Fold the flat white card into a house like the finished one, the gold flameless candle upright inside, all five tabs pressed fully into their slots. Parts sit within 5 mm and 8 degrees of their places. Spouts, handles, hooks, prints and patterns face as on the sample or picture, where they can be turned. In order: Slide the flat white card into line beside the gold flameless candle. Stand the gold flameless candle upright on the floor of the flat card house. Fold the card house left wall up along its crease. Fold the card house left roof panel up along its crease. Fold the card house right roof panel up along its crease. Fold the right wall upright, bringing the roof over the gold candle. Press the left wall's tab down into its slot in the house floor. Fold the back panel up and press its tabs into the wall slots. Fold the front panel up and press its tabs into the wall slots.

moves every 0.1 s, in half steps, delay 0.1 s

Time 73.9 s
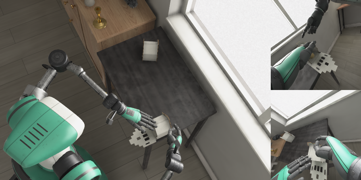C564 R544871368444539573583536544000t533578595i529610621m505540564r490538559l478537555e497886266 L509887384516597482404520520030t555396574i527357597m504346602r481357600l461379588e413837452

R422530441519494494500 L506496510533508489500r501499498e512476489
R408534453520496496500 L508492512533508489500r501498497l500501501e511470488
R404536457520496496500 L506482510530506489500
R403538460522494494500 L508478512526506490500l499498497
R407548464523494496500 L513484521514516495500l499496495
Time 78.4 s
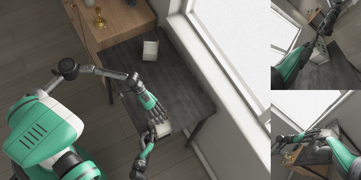C564 R514883375460508591592500540000t533578595i529612621m505540564r490538559l478537555e457903259 L527887407523597493442519579029t555396574i527357597m506348603r483355597l460379588e423847447

Ll500498497
Lm499501501
hold
R500500500 Li500506507
R499500490 L502502499
R497498479 L502496496m499500501
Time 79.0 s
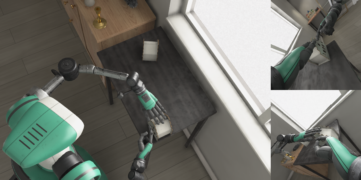C564 R513883374460508591592500540000t533578595i529610621m505540564r490538559l478537555e456902259 L527886407522597493442519579028t555396574i527357598m505349604r483355597l461379588e423847446

R499496466 L503492495m499499499e505482496
R504496459 L503488495i500505505m499498498
R511492453 L503482495i500503502
R517486447 L500472497i499500500
R520484445502500499500 L494456505i500496496
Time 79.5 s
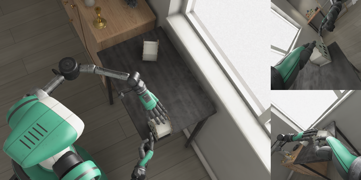C564 R515881362460509591592500540000t533578595i529610621m505540564r490538559l478537555e449900256 L527882406521598495442517580026t555396574i527363603m504347602r483355597l461379588e424843446

R522484443 L482444516i500494494
R522486443 L455448534
R522486446 L433458551e435480541
R518486454 L427466554e429484541
R514488464 L436470546e440490532
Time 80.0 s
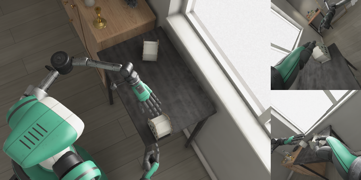C564 R521878347460508591592500540000t533578595i529610621m505540564r490538559l478537555e447900255 L515869415522597495442517580029t555396574i527357597m504347602r483355597l461379588e412838453

R510494478 L463486525
L488494508
hold
hold
Ll500501501
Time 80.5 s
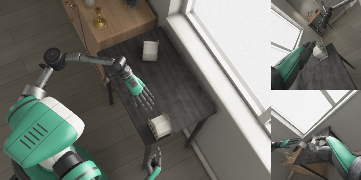C564 R522877344460508591592500540000t533578595i529610621m505540564r490538559l478537555e447900255 L510867418521598495442517580029t555396574i527357597m504347602r483355597l461379588e407838455

Ll499498497
hold
hold
L500500500
hold
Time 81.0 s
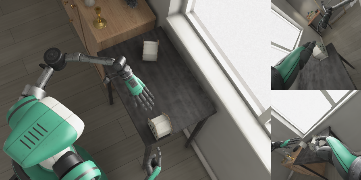C564 R522877344460508591592500540000t533578595i529610621m505540564r490538559l478537555e447900255 L510867418521598495442517580029t555396574i527357597m504347602r483355597l460379588e407838455

hold
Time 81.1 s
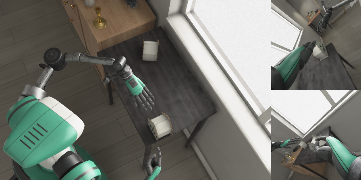C564 R522877344460508591592500540000t533578595i529610621m505540564r490538559l478537555e447900255 L510867418521598495442517580029t555396574i527357597m504347602r483355597l460379588e407838455

Ll500498497
done
